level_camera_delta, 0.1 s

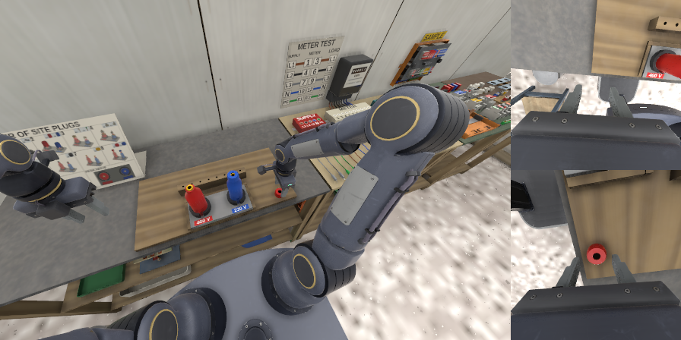R 106 606 383, 0 100 0, -29 0 96, 56. L -434 428 188, 1 100 1, 94 -1 35, 48. Base. Camera 677, 0 78 62, 100 0 0

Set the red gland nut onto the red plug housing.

R500500500 L501501500500501500500 B500500500
